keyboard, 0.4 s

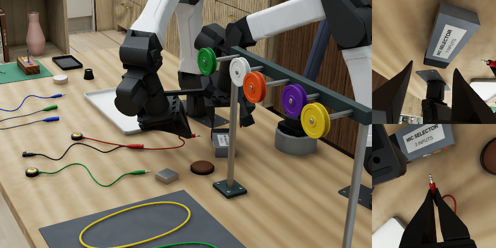R 13 600 1296, 31 92 23, -4 25 -97, 8. L 106 587 1325, -6 89 45, -99 0 -13, 66. Camera 645, 1 41 91, 100 -1 0

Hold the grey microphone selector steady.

R> d15 f2 s3 i3 x8 L> a5 f8 w13 k4 e4 l1
